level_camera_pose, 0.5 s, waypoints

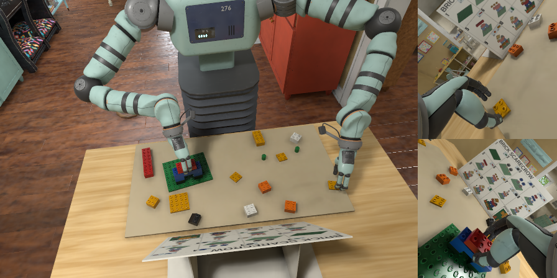R -130 721 532, 1 100 0, 29 -1 -96, 34, tips 13 13 104, 17 60 105, 3 60 105. L 354 765 480, -1 100 0, 15 0 99, 40, tips 13 -13 104, 18 -65 105, 4 -65 105. Base. Camera 1594, -6 75 66, 100 8 0
R467680383501600500529499404034t500500500i500500500m500500500 L588691370499600500515500599040t500500500i500500500m500500500 B500500500

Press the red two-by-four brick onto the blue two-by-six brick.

R467680383500600500529500404036t500503500i500503500m500503500 L588691370499600500515500599041
